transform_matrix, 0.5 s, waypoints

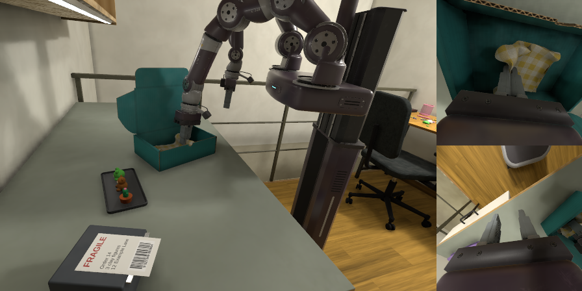R 295 -204 149, 6 0 -100, 6 100 0, 40. L 460 28 40, 10 11 -99, 72 68 15, 5. Base. Camera 347 888 413, -3 -92 -40, -100 -1 9
right matrix: -0.996 0.057 0.065 0.295 0.058 0.998 -0.001 -0.204 -0.065 0.003 -0.998 0.149; gripper: 0.040
left matrix: -0.688 0.719 0.100 0.460 0.726 0.679 0.108 0.028 0.010 0.147 -0.989 0.040; gripper: 0.005
base: 0.000 0.000 0.000

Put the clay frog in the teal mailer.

right matrix: -0.996 0.057 0.065 0.295 0.057 0.998 0.000 -0.204 -0.065 0.004 -0.998 0.149
left matrix: -0.688 0.726 0.018 0.443 0.726 0.688 0.019 0.011 0.001 0.026 -1.000 0.027; gripper: 0.024
base: 0.000 0.000 -0.001
